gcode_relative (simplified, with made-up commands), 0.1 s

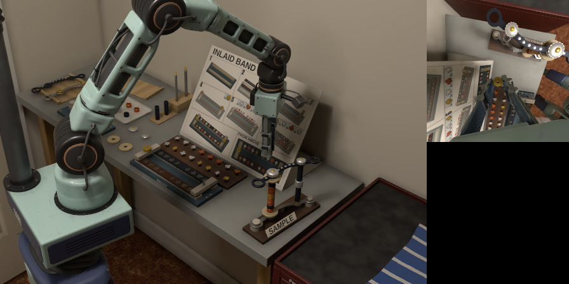R 527 -60 151, 1 0 -100, -80 -61 -1, 24. Base. Camera -340 -1125 1093, 45 69 -56, 84 -54 0

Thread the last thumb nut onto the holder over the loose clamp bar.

G91 G1 X-18.9 Y9.7 Z-8.1 A-0.1 B0.0 C7.5 S17.5
